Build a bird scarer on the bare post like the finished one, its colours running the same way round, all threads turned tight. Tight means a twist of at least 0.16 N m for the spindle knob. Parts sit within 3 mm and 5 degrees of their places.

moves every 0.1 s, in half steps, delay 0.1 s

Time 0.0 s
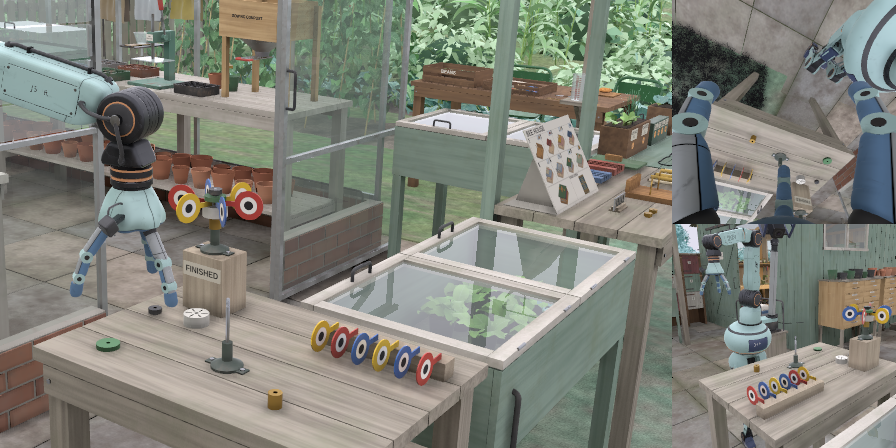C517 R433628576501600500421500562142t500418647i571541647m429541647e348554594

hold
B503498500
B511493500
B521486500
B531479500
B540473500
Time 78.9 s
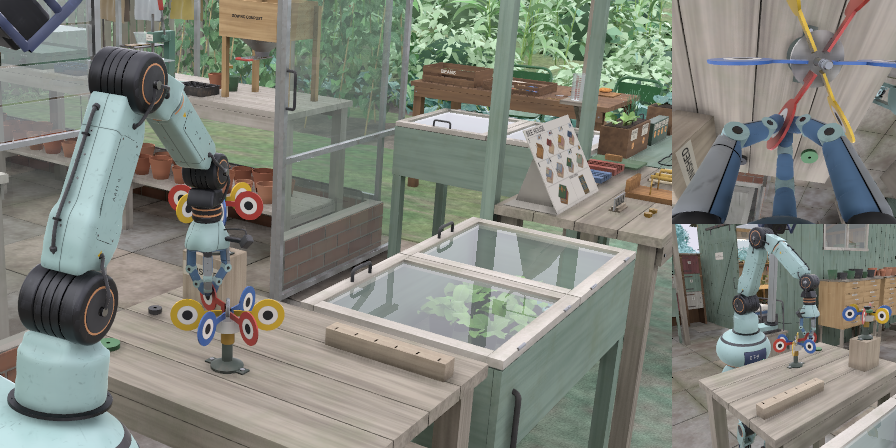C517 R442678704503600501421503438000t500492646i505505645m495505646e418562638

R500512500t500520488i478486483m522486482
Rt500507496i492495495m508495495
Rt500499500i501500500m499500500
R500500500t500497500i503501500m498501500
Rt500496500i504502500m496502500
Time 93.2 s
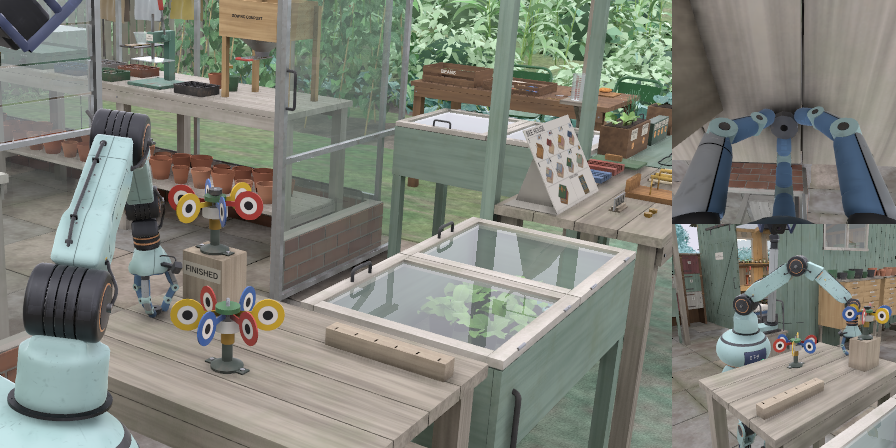C517 R404710753509599504409510460027t500480648i519511648m480512647e405596681

Rt500516493i481488489m519489490
R500492500t500515492i481489489
R500484500
R498476498
R498472498
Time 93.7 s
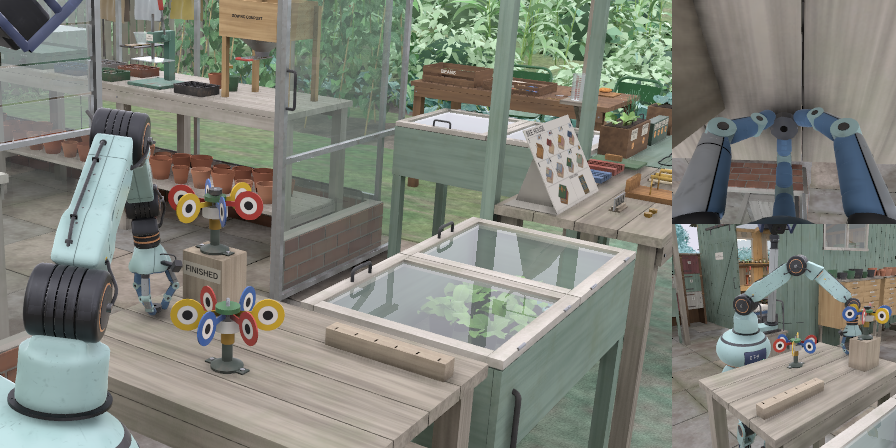C517 R404708754509599504409510460025t500481646i517511646m481511646e405596681

R498474500
R498478500
R498488500
hold
R500500500
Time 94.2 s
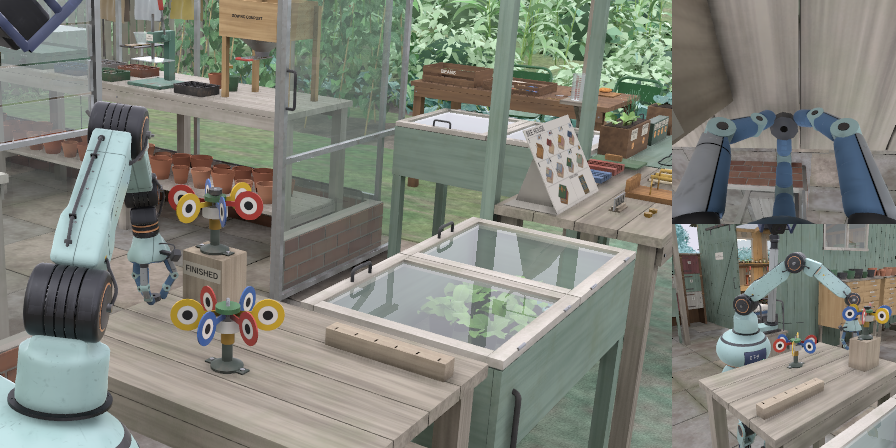C517 R404703753509599504409510460025t500481646i517511646m481511646e404593678

Rt500514494i482488490
R500496496
R501480478500498500500
R505458456500494500500
R514440428500490500500
R526432405498486502500
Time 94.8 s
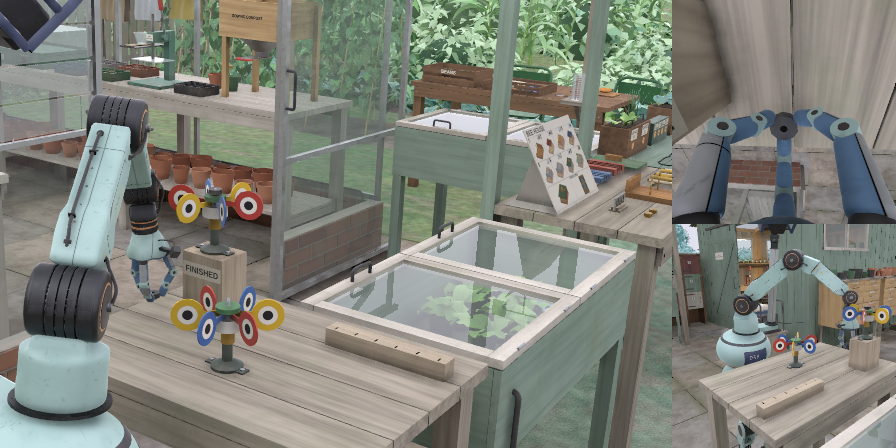C517 R404698749509599505410511458025t500481646i517510646m481511646e405587674

R537430395498484502500
R545434395498484502500
R555436399496484502500
R565436400496482502500
R574438404496482502500
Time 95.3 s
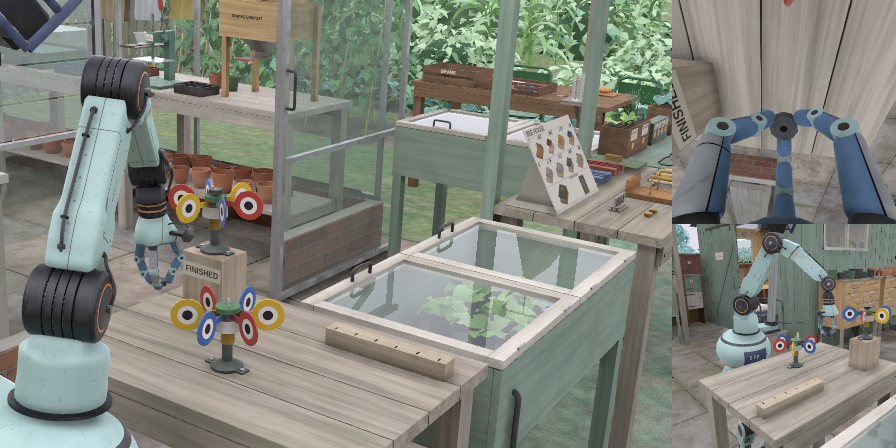C517 R414681722507600506416509446025t500481646i517510646m481511646e410566649

R580442412496482500500
R588446418496482500500i483487490m518489490
R594448424496484502500
R602454431496486502500
R605466441498486500500
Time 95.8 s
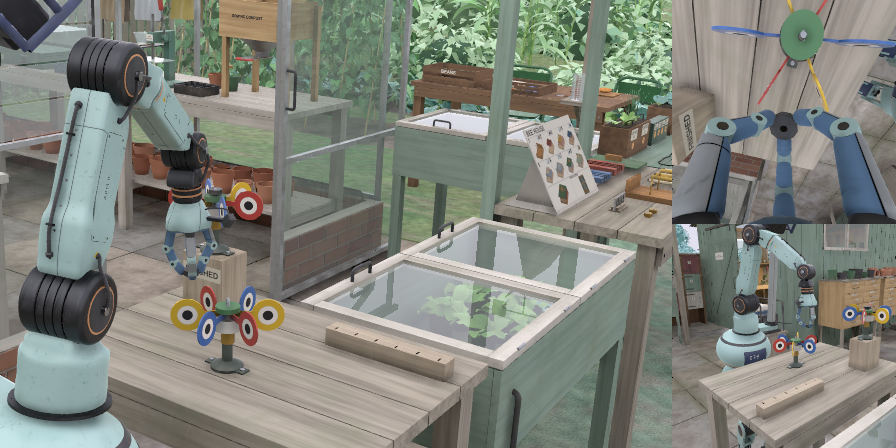C517 R434667701505600505425507434025t500481646i518510646m481511646e413557625

R581492460498490498500
R551512479
R526516493498498498500
hold
R502500500
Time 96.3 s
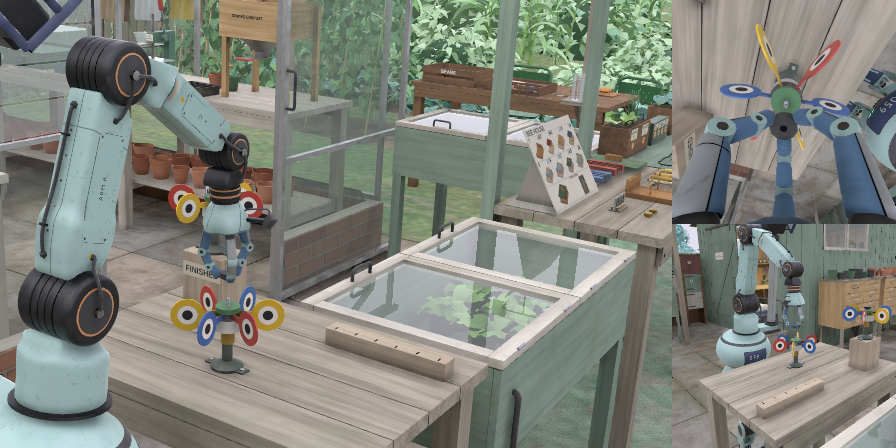C517 R454663689504600505431506428025t500480646i518510646m482511646e414557622

hold
R500502500
R500518500
R500534500t500515493i482489490
R500538500
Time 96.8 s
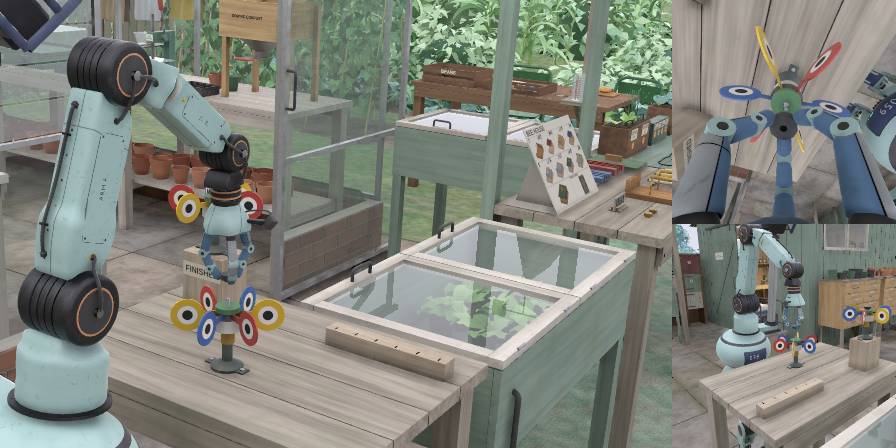C517 R454665689504600504431506427025t500480646i518510646m482511646e415557622

R498536498502500498500
R498528498
R500518500
R500514500
R500512500
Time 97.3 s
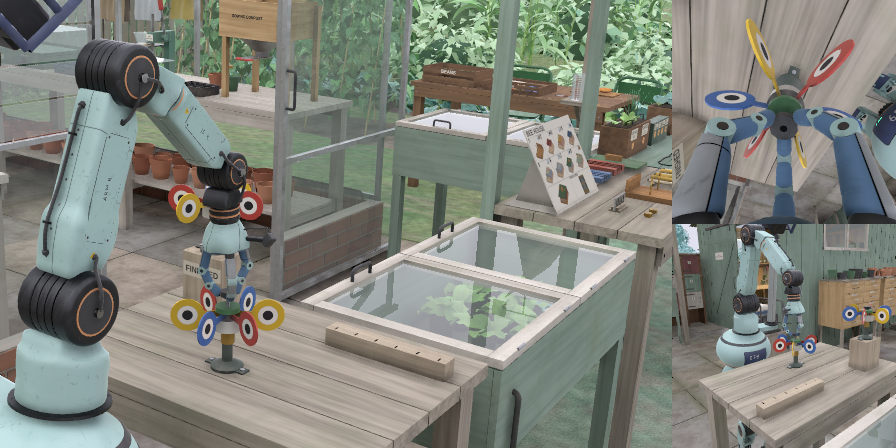C517 R454673689505600505432507427025t500480646i518510646m482511646e417558626

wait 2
R500500500
hold
Rm517488490
R500504500t500514494m516489491
R500508500i483489491
